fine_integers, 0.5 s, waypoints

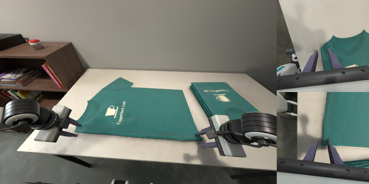R 332 -289 32, 22 0 -98, 98 0 22, 39. L 331 342 31, 22 0 -98, 98 0 22, 39. Base. Camera 152 6 507, 71 5 -70, 7 -100 0
33221,-28897,3194,21020,21052,2310,3872,33061,34170,3125,21052,21054,2355,3876,0,0,0

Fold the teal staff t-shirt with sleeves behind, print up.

33219,-28900,5642,21458,21481,1495,4171,33054,34251,5565,21498,21492,1556,4176,-26,0,0
